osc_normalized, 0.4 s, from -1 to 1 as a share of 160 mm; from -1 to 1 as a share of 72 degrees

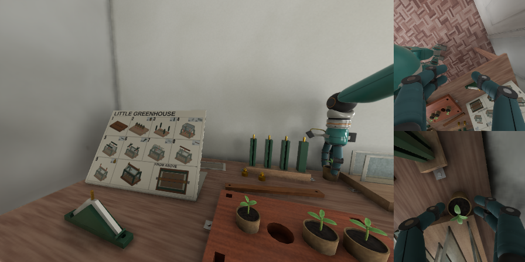R 436 -665 47, 0 0 -100, 56 -83 0, 54, tips 0 -36 146, 12 36 147, -12 35 146. L 315 255 312, 0 0 -100, 97 26 0, 45, tips 0 32 146, 12 -31 147, -12 -31 147. Base. Head -22 8. Camera 194 -35 247, 92 -37 -14, -37 -93 0

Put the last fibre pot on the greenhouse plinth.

[0.002, -0.002, -0.003, 0.000, 0.000, 0.000, 0.34, 0.000, 0.065, 0.000, 0.000, -0.058, 0.000, 0.000, -0.055, 0.000, 0.000, 0.000, 0.000, 0.000, 0.000, 0.000, 0.28, 0.000, 0.000, 0.000, 0.000, 0.000, 0.000, 0.000, 0.000, 0.000, 0.000, 0.000, 0.000, 0.000, 0.000]
